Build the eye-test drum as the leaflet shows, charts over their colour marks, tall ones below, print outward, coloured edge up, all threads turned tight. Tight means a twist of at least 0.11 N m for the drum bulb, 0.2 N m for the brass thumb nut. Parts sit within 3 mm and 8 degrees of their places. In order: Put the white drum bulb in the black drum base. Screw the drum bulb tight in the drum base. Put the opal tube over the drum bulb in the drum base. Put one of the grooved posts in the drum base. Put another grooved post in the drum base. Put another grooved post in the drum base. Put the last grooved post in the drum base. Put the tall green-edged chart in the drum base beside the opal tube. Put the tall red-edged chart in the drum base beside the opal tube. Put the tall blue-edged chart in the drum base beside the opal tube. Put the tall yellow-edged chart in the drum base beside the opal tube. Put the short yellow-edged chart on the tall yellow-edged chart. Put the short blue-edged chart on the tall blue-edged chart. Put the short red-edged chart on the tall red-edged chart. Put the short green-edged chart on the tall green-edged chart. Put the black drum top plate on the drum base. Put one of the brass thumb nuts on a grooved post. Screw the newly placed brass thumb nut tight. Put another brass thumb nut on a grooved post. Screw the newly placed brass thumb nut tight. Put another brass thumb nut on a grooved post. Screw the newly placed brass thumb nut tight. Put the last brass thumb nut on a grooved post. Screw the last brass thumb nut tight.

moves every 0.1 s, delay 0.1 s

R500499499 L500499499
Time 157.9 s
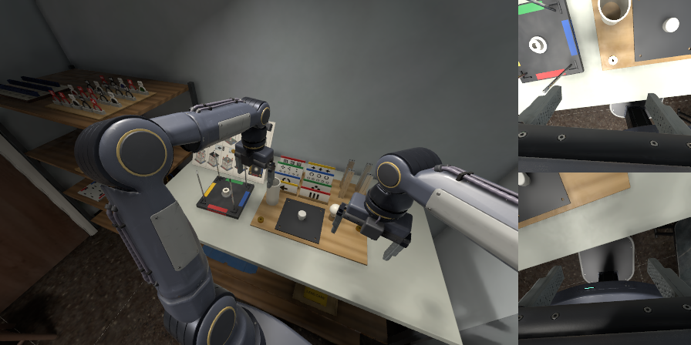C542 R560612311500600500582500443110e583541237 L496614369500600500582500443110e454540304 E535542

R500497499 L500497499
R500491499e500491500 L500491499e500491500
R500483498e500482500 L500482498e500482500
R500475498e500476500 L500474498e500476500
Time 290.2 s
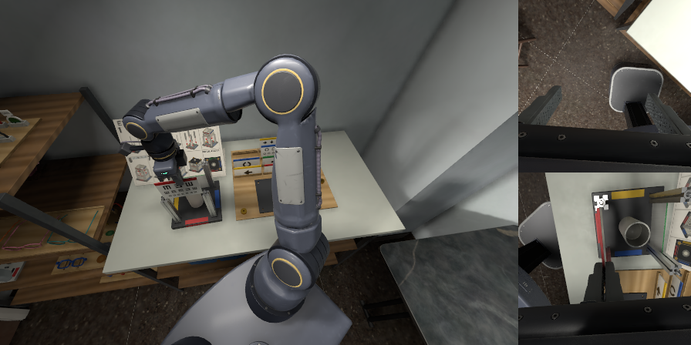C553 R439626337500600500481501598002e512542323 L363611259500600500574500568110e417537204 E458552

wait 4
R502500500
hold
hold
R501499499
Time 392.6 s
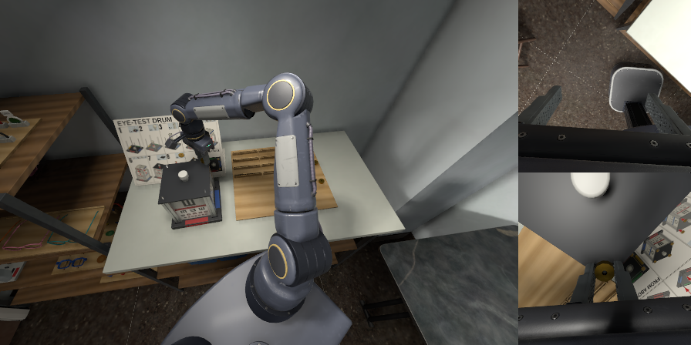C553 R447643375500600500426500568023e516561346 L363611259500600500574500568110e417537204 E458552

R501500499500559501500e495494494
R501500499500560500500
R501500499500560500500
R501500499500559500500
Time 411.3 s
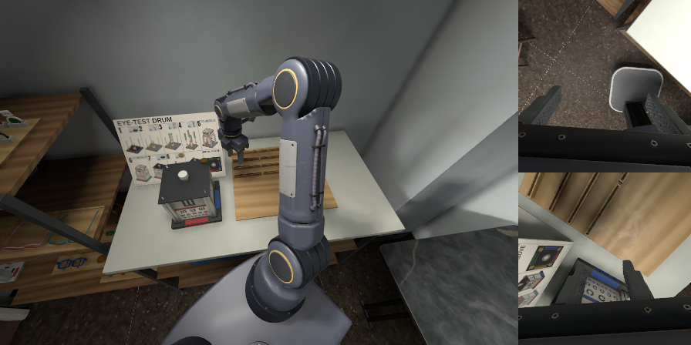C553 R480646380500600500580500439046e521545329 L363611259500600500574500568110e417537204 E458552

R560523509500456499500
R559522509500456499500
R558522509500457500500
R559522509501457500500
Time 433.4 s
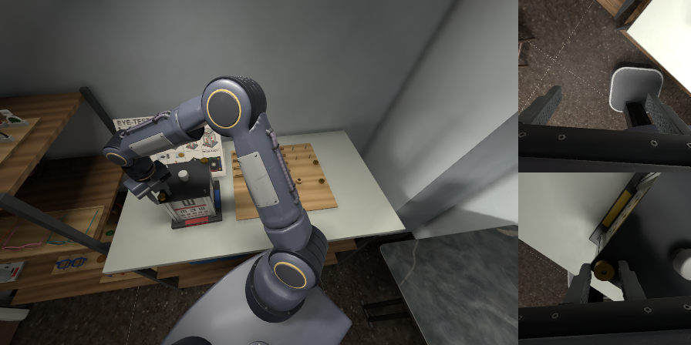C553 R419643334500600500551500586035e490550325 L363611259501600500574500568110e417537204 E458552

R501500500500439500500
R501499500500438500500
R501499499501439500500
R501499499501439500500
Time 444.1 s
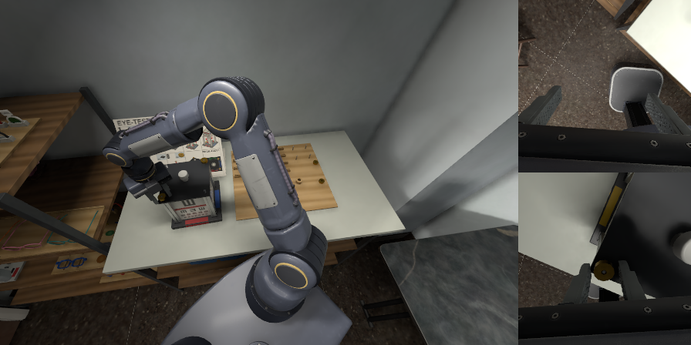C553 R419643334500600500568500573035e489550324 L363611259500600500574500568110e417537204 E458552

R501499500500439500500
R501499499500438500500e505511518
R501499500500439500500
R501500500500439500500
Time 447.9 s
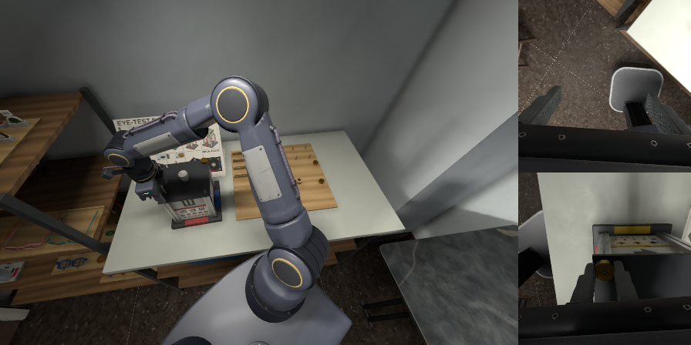C553 R419644334500600500485500599023e491554331 L363611259500600500574500568110e417537204 E458552

R501500500500563500500
R501500500500562500500
R501500500500563500500
R501500500500563500500
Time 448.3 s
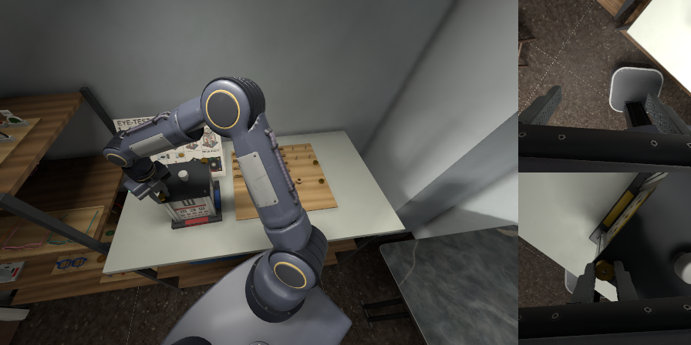C553 R419644334500600500566500575023e489550325 L363611259500600500574500568110e417537204 E458552

R501500500500562500500e495495487
R501500501500560500500
R502500501500548500500
R502500501501532500512
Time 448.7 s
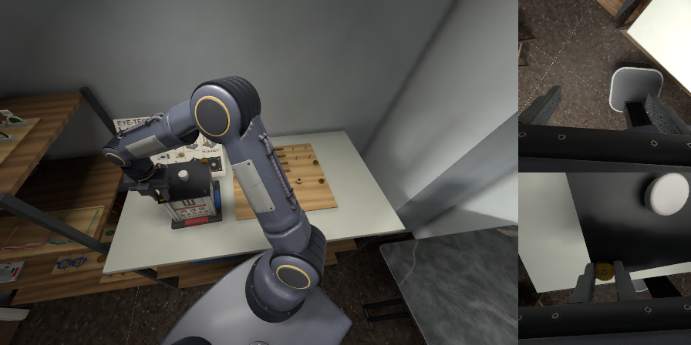C553 R419644334500600500600500496023e487548319 L363611259500600500574500568110e417537204 E458552

R502500501501505500500
R502499501500479500500
R502500501500458500500
R501499499500447500500
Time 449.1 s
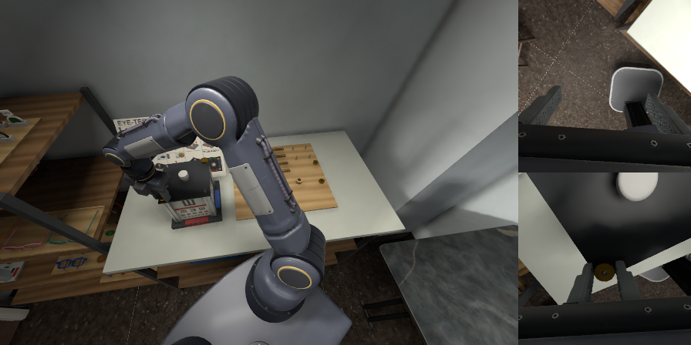C553 R419644334500600500599500483035e486547318 L363611259500600500574500568110e417537204 E458552

R501499499500441500500
R501499499500440500500
R501500500500441500500
R501500499500443500479e506509517
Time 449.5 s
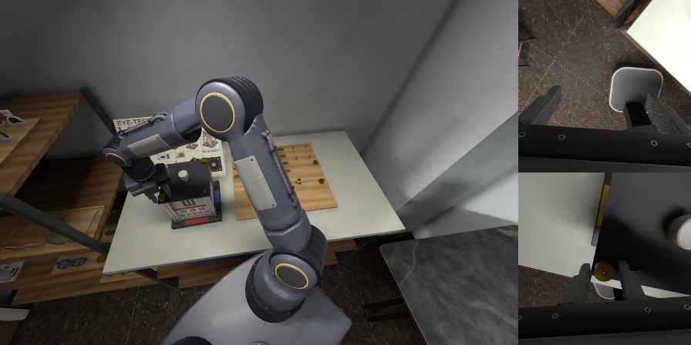C553 R419644334500600500582500558035e489549323 L363611259500600500574500568110e417537204 E458552

R501499500500453500500
R502499500500467500500
R501499500500482500500
hold
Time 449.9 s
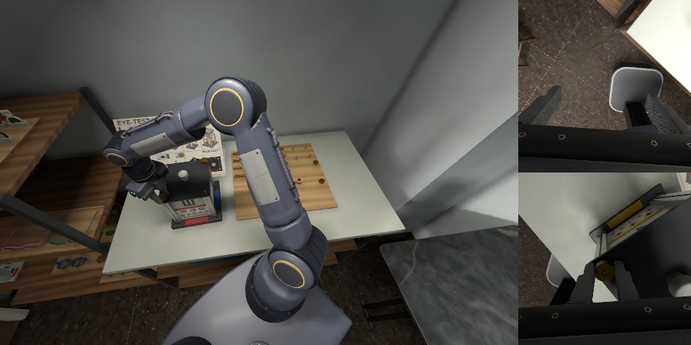C553 R419644334500600500528500596024e490552329 L363611259501600500574500568110e417537204 E458552

hold
hold
hold
hold
R502499500500513500500
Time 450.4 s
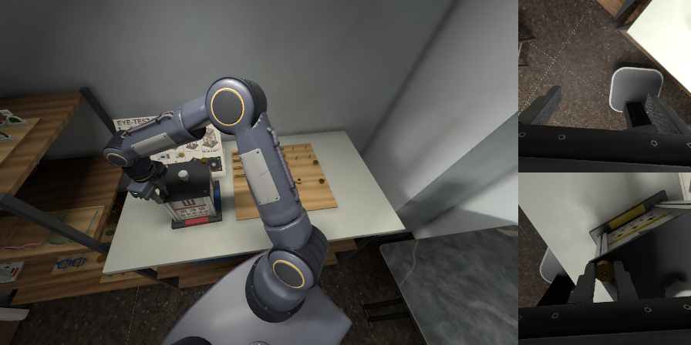C553 R419644334500600500523500597023e491552329 L363611259500600500574500568110e417537204 E458552

R502499500500528500500
R502499500500542500500
R502499500500551500500
R502499500500556500500
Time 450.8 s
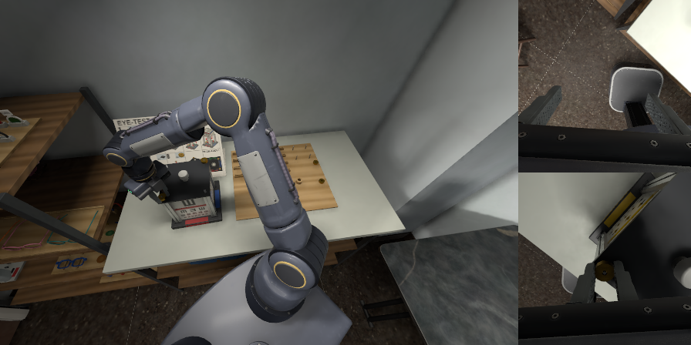C553 R419644334500600500561500579023e490551327 L363611259500600500574500568110e417537204 E458552

R502499500500556500500
R502499500500555500500
R502499500500556500500
R502499500500557500500
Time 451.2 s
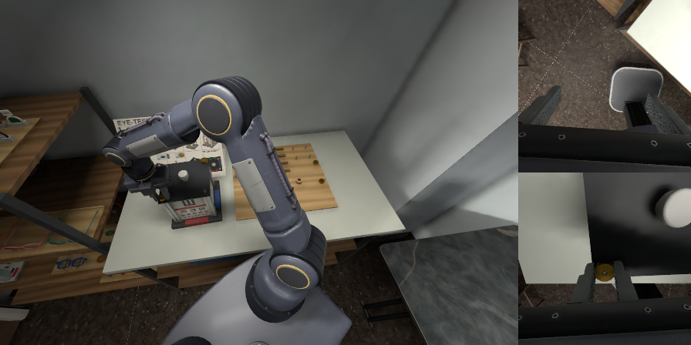C553 R419644334500600500599500512023e488548321 L363611259500600500574500568110e417537204 E458552

R502500500501555500500e494496488
R502499500501550500500
R502499500500545500500
R502499500500536500500
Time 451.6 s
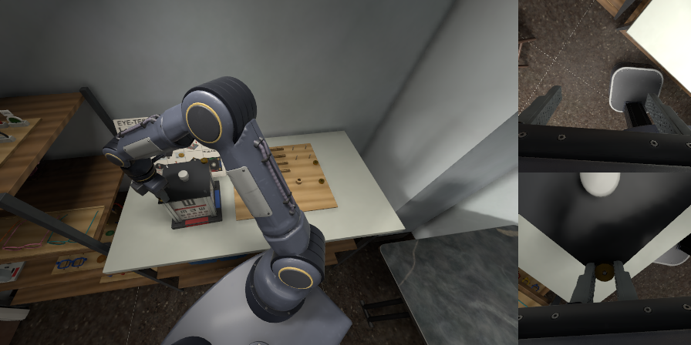C553 R419644334500600500581500442023e485547315 L363611259500600500574500568110e417537204 E458552

R502499500500528500500
R502499500500516500500
R502499500500507500500
hold
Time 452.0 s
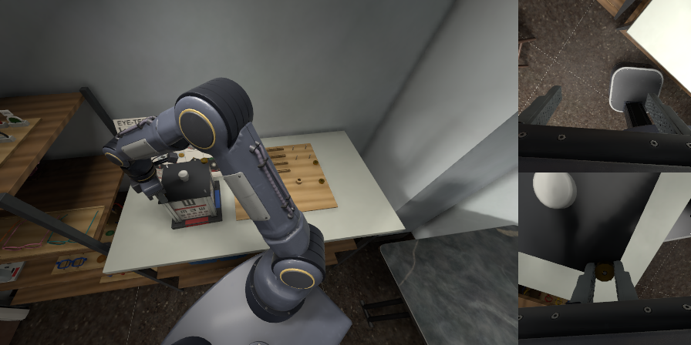C553 R419644334500600500558500419023e484546312 L363611259501600500574500568110e417537204 E458552

hold
R502499500500508500500
R502499500500515500500
R501499500500518500500
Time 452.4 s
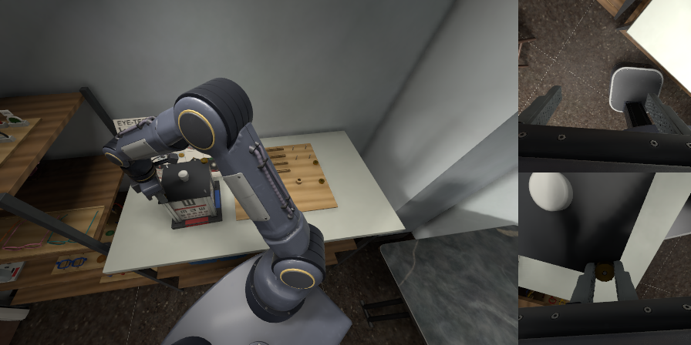C553 R419644334500600500553500415023e484546312 L363611259501600500574500568110e417537204 E458552

R501499500500515500500
R501499500500509500500
hold
hold
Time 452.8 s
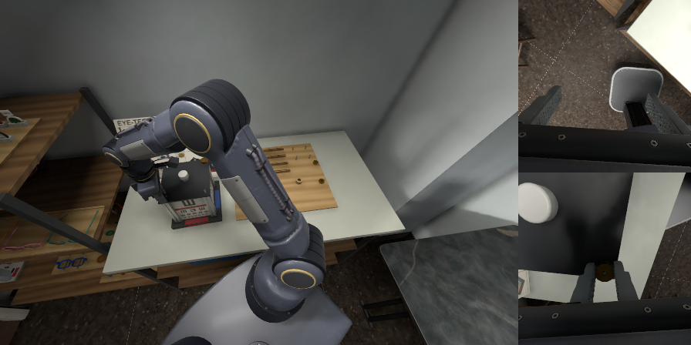C553 R419644334500600500538500408023e483546310 L363611259500600500574500568110e417537204 E458552

R501499500500501500515
hold
hold
hold
R502498499
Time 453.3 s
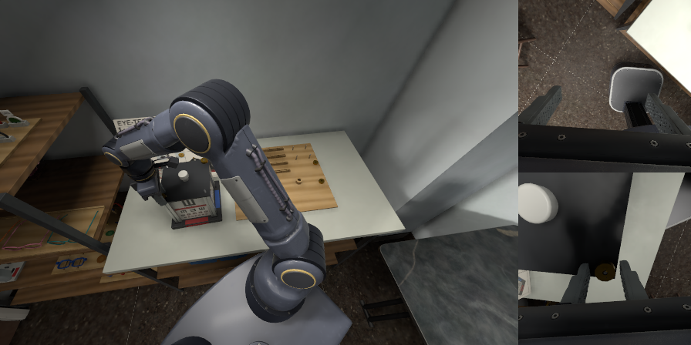C553 R419644334500600500538500407038e483546310 L363611259500600500574500568110e417537204 E458552

R502486499
R504473500500500500508
R511468503
R520472505500498500500
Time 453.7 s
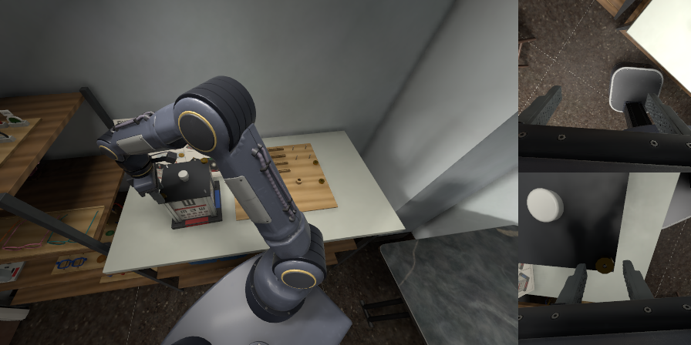C553 R420637334500600500537500407046e485544309 L363611259501600500574500568110e417537204 E458552

R534481510500496500500
R547490514500494500500
R557500518500490500500
R560508518500487500500
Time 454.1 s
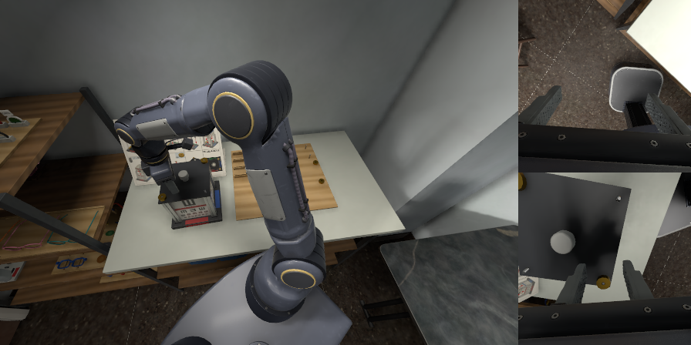C553 R435630339500600500544500410046e498539309 L363611259501600500574500568110e417537204 E458552

R562515519500485500500
R560518518500484500500
R561520519500482499500
R560520518500482499500
